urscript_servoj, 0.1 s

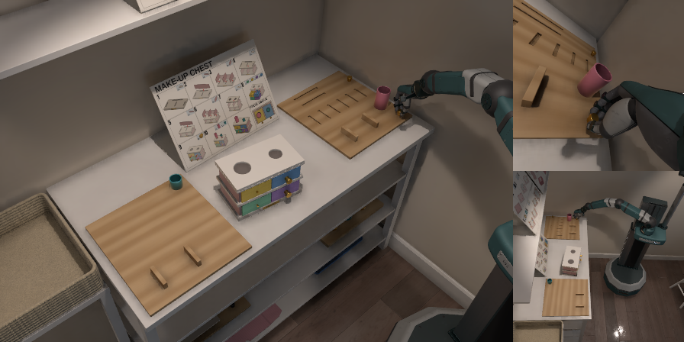R joints 105 73 52 18 0, -121 -739 820, 0 0 -100, -26 -97 0, 11, tips 15 34 124, 24 61 125, 7 59 125. Torso joints 653. Base. Camera 955 302 1980, -30 -62 -73, -90 43 0
servoj([1.8311, 1.2683, 0.9150, 0.3114, 0.0052])
rq_move(225)
set_thumb([0.015, 0.034, 0.124])
set_index([0.024, 0.061, 0.125])
set_middle([0.007, 0.059, 0.125])
set_torso([0.653])
set_base([0.000, 0.000, 0.0000])

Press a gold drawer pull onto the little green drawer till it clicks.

servoj([1.8290, 1.2137, 0.9509, 0.3314, 0.0034])
rq_move(255)
set_thumb([0.016, 0.048, 0.120])
set_index([0.023, 0.055, 0.123])
set_middle([0.006, 0.052, 0.123])
set_base([0.000, 0.000, 0.0006])
